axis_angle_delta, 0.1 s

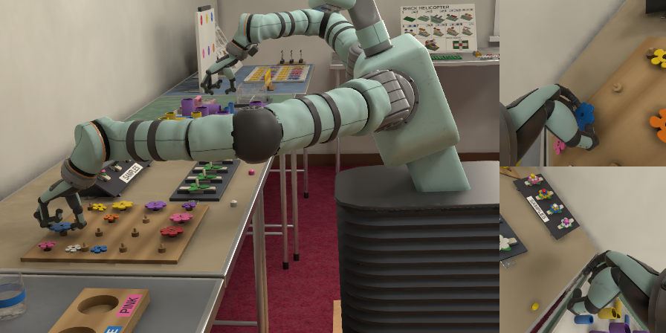R 548 -265 152, 0 0 -100, 98 18 0, 17, tips 14 18 90, 14 60 91, 6 36 62. L 733 402 16, 0 0 -100, -100 1 0, 20, tips 14 -16 90, 14 -61 91, 5 -37 58. Base. Camera 205 1478 453, 15 -95 -28, -99 -14 -4

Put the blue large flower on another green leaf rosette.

right position: 0.0 0.0 0.0; gripper: 1.7; index: 0.0 0.0 0.0; middle: 0.0 0.0 -0.1
left position: -0.5 -1.1 1.8; rotation: -0.02 0.08 -1.00 0.8; gripper: 0.5; thumb: 0.0 -0.2 -0.1; index: 0.1 0.4 -0.1; middle: 0.0 0.0 -0.2
base: 0.0 0.0 0.0
